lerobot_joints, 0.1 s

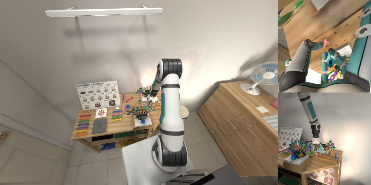R joints 19 45 108 6 25 -14, 546 -157 93, 6 2 -100, 98 -17 6, 22, tips 0 -19 146, 113 -36 129, 12 15 146, -11 16 147, -112 -36 130. Torso joints 773. Base. Camera 17 160 938, 64 -22 -74, -32 -95 0
{"j1.pos": 19.1, "j2.pos": 44.5, "j3.pos": 108.0, "j4.pos": 5.5, "j5.pos": 24.7, "j6.pos": -14.2, "grip.pos": 14, "thumb_x.pos": 0.0, "thumb_y.pos": -18.6, "thumb_z.pos": 146.4, "index_x.pos": 112.9, "index_y.pos": -36.3, "index_z.pos": 128.9, "middle_x.pos": 11.6, "middle_y.pos": 15.4, "middle_z.pos": 146.4, "ring_x.pos": -11.3, "ring_y.pos": 15.5, "ring_z.pos": 146.8, "little_x.pos": -111.9, "little_y.pos": -36.2, "little_z.pos": 130.1, "t1.pos": 773.3, "forward.pos": 0.0, "left.pos": 0.0, "turn_left.pos": 0.0}

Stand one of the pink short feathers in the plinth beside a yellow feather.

{"j1.pos": 18.6, "j2.pos": 47.0, "j3.pos": 107.0, "j4.pos": 5.8, "j5.pos": 23.2, "j6.pos": -14.5, "grip.pos": 14, "thumb_x.pos": 0.0, "thumb_y.pos": -18.2, "thumb_z.pos": 146.5, "index_x.pos": 112.6, "index_y.pos": -36.3, "index_z.pos": 129.2, "middle_x.pos": 11.8, "middle_y.pos": 15.2, "middle_z.pos": 146.6, "ring_x.pos": -11.3, "ring_y.pos": 15.6, "ring_z.pos": 146.7, "little_x.pos": -113.8, "little_y.pos": -36.8, "little_z.pos": 128.1, "t1.pos": 773.3, "forward.pos": 0.0, "left.pos": 0.0, "turn_left.pos": 0.0}
